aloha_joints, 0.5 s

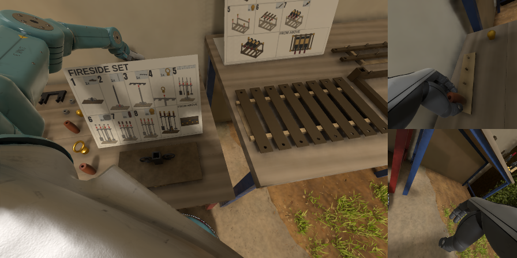R joints -59 34 9 101 27 8 8, 100 -419 520, 0 0 -100, 100 -1 0, 50, tips 15 14 125, 21 80 125, 4 79 125. L joints 93 60 -116 44 123 -36 -21, 572 594 676, -19 -2 -98, -97 -12 19, 25, tips 15 -27 125, 22 -67 126, 4 -68 125. Torso joints 167. Base. Head 33 59. Camera 190 37 1202, 44 28 -85, 54 -84 0
[1.621, 1.043, -2.018, 0.767, 2.154, -0.623, -0.359, 0.26, 0.015, -0.027, 0.125, 0.022, -0.067, 0.126, 0.004, -0.068, 0.125, -1.037, 0.588, 0.153, 1.759, 0.470, 0.136, 0.142, 0.52, 0.015, 0.014, 0.125, 0.021, 0.080, 0.125, 0.004, 0.079, 0.125, 0.167, 0.000, 0.000, 0.000, 0.572, 1.024]

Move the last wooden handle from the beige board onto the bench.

[1.621, 1.044, -2.018, 0.768, 2.153, -0.623, -0.359, 0.08, 0.016, -0.040, 0.121, 0.021, -0.056, 0.123, 0.004, -0.063, 0.124, -1.037, 0.588, 0.153, 1.759, 0.470, 0.136, 0.142, 0.52, 0.015, 0.014, 0.125, 0.021, 0.080, 0.126, 0.004, 0.080, 0.125, 0.167, 0.000, 0.000, 0.000, 0.572, 1.024]
